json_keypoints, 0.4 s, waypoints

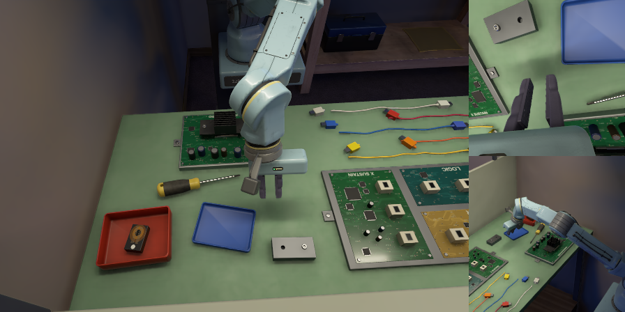R 774 -16 81, 36 6 -93, -10 -99 -10, 19. Camera 1055 -79 570, -61 1 -79, 5 100 -3
{"arm": {"points": [731.4, -23.5, 192.9, 776.1, 3.5, 83.1, 772.3, -35.4, 79.0]}}

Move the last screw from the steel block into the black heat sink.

{"arm": {"points": [796.9, 21.5, 164.6, 852.8, 51.3, 60.9, 857.0, 12.3, 59.3]}}
